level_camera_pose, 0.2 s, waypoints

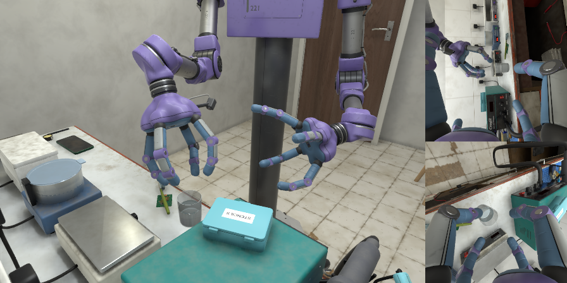R -68 342 552, 24 87 -44, -32 -36 -88, 87, tips 0 -54 179, 53 0 179, 0 53 179, -53 0 179. L 146 360 651, -93 17 -32, -12 68 72, 186, tips 0 65 176, 140 0 160, 0 -140 160, -74 0 179. Camera 1231, -1 43 90, 100 2 0
R483586388524587456468464412087t500500500i500500500m500500500r500500500 L537590413407517468488568572186t500500500i500500500m500500500r500500500

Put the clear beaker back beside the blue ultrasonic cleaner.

R483587388524587456468465412088t500499500 Lt500501501
